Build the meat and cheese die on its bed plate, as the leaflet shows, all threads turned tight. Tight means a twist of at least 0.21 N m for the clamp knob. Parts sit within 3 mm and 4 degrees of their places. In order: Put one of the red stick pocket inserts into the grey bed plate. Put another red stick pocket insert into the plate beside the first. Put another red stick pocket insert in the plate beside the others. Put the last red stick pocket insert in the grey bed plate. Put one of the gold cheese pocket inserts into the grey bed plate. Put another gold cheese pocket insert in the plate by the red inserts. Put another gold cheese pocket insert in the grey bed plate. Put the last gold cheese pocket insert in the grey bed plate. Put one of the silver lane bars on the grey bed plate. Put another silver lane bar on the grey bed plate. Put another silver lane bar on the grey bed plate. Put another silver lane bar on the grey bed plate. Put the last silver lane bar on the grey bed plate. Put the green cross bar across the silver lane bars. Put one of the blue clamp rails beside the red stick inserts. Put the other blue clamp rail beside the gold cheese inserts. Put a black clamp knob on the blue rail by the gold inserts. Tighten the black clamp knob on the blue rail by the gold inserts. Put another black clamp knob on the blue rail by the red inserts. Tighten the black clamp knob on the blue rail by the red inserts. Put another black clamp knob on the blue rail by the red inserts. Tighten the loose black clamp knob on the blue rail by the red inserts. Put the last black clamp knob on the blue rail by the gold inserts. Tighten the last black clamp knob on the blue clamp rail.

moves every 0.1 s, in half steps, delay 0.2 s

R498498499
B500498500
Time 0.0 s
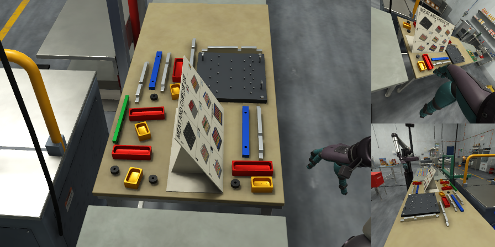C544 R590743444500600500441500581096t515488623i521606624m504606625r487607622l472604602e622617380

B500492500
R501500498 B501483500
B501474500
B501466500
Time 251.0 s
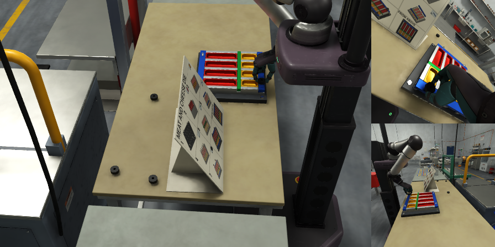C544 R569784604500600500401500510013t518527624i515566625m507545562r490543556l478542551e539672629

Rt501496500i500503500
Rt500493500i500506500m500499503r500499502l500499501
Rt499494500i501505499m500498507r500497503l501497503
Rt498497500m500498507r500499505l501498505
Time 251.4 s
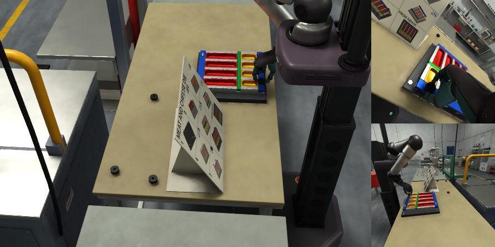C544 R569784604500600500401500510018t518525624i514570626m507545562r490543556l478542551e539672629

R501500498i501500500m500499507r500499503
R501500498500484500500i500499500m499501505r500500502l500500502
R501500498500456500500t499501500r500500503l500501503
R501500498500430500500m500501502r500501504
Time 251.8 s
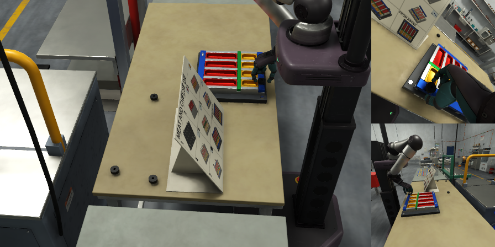C544 R570784604500600500401500510023t516520624i515574625m507543571r490541561l479539556e539672629

R500500500500414500500l500500503e444504448
R501500498499410502500m500500501r500500502
R501500498499410502500
R503498500500410500500r500499501e443510434
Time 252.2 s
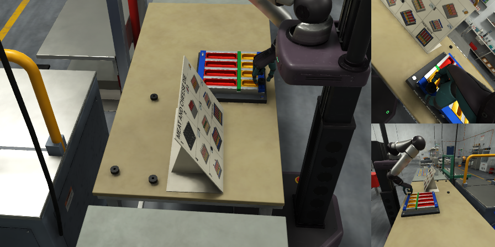C544 R569784604500600500404500471022t515521624i515573625m506544574r490542564l478540559e533672624

R503498500500410500500
R501500498500410500500r500499501
R500500500500410500500
R500500500500412500500
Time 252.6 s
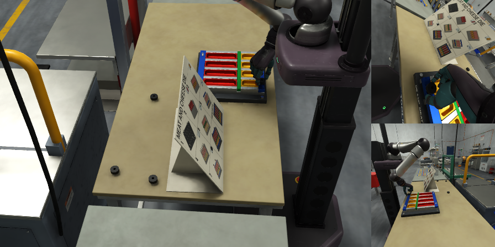C544 R570784604500600500433500426022t515521624i515573625m506544574r490541566l478539559e524674613

R500498500500412500500
R503498500500410500500e456514408
R503500500500410500500
R503500500500410500500
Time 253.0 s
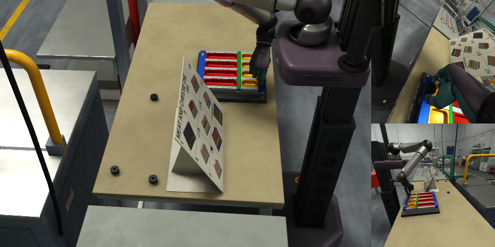C544 R569784604500600500479500402022t515521624i515573625m506544574r490540566l478539559e516675600

R501500498500412500500
R501500498500410500500
R501500498500410500500
R501498498500426500500
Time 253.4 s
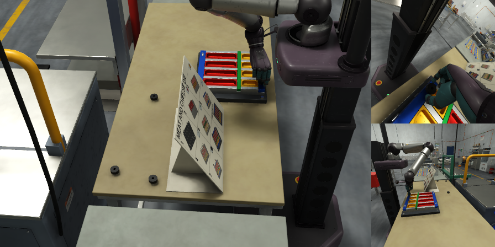C544 R569784604500600500532500405022t515521624i515573625m506544574r490540566l478539559e509677584

R501498498501456498500
hold
R502500501500496500500
hold
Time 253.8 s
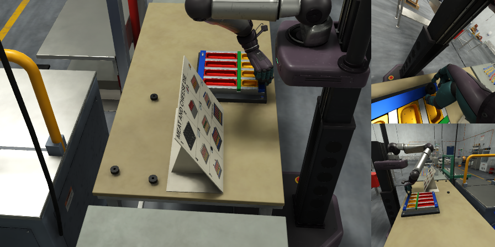C544 R569783603500600500566500425022t515521624i515573625m506544574r490540566l478539559e507677569

R502500501
Rt500504500i500496500
hold
hold
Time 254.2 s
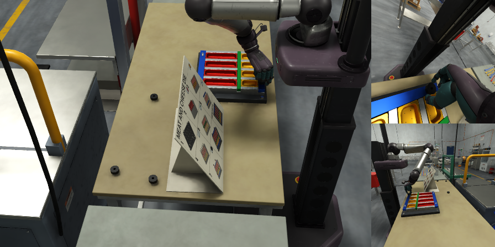C544 R569784604500600500566500425022t515521624i515573625m506544574r490540566l478539559e507677568

Rt500499500i500496500
hold
Ri500496500
Ri500499500
Rt501513498i501489497m500500499r500500499l501500499
Rt502526492i503476491m500500497r500500497l501500497
Rt503535487i505467485
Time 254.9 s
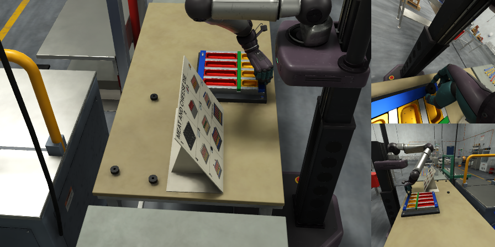C544 R569784604500600500566500425018t515523624i515567625m506544574r490540566l478539559e507677568

R503500500500502500500m500500497r500500497
R503498500500518500500t503533487i506467485m500500497r500500497l501500498
R503500500500536500500m500500497l501501498
R503500500500564500500t505534486m500500497r500500497l500501498
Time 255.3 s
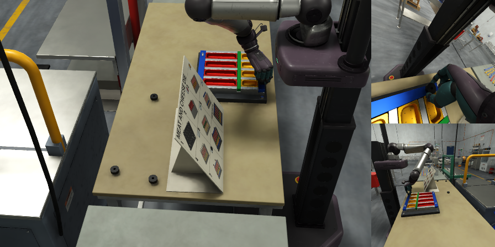C544 R569784604500600500566500424013t515526624i517565625m506544570r490540563l479539556e507677569

R503500500500584500500m500500497r500500497l500500498e517498592
R502500501500596500500
R502498501500600500500t509534486m500500497r500501497l500501498
R500498500500600500500
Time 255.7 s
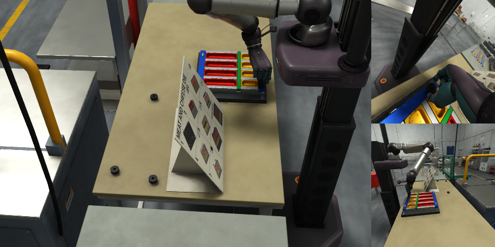C544 R570784604500600500533500406012t511527624i517565625m506544567r491540559l479540553e508677579

R500498500500602500500
R502500501500602500500t511533486m500501498r499501499l500501499
R502498501500598500500
R502498501502580501500t513533486r499501499
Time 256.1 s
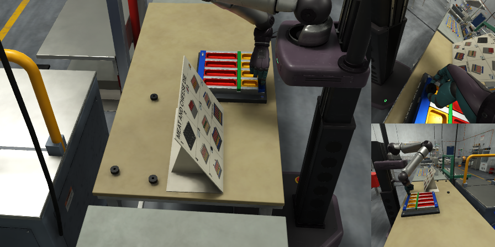C544 R570784603501600500475500403012t510527623i517565625m506544564r491541557l479541552e514675597

R502498501502558501500e531498546
R502498501502542501500t516533487i503469486r500502499
R502498501502536501500
R503498503502534501500t518533486
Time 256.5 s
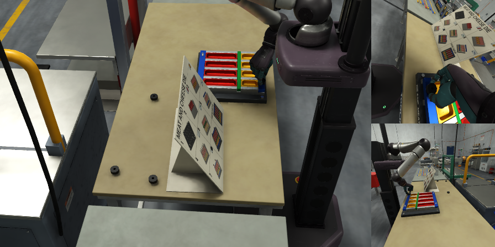C544 R570784603500600499435500424011t507528623i518564625m506545563r490542556l478542551e522674610

R503498503500534500500
R503498503501534498500t520533486
R503498503501536498500
R503500500500498500500
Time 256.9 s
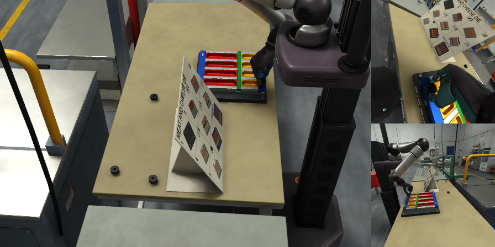C544 R569784603500600499422499438011t507529623i519564625m506545563r490543556l478542551e525674614

Rt521533485i503468485
hold
hold
Rt520534485i504470487
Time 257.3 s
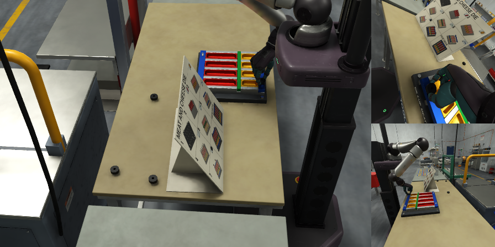C544 R569784603500600498420499440012t509528623i517565625m506545563r490543556l478542551e526673616

Rt516530488i504474489
Rt508513497i501488497
Rt499499500i499500500
Rt500497500i500502500
Rt501495500i500504500
Rt503492500i499507500m500499504r500498504l500498502
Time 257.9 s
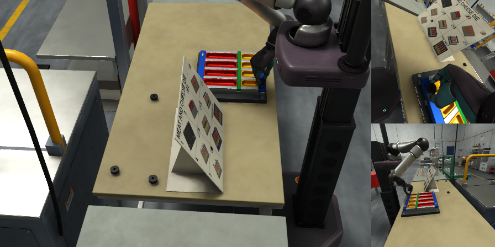C544 R569784603500600498421499439013t509527623i516566625m506545563r490543556l478542551e526673615

Rt504495501i499508500m500498507r500499503l501497503
Ri499504500m500498508r500498507l500499504
R501498498t503500501i499500500m500500506r500500504l500499503
R498482499m500501505r500500504
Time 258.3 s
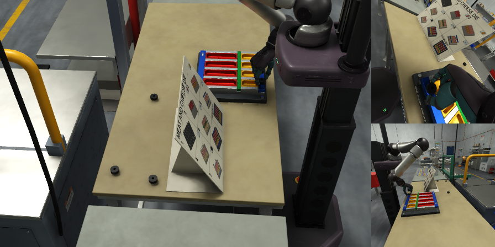C544 R569784604500600499420499439023t512520624i516573625m506543566r490542558l478540553e526673615

R493460499500496500500t501501500i500499500r500500502l500500502
R463448502500486500500r500500502l501500502
R427448505502476501500
R393464507502466501500r500499501l501500502e447434394
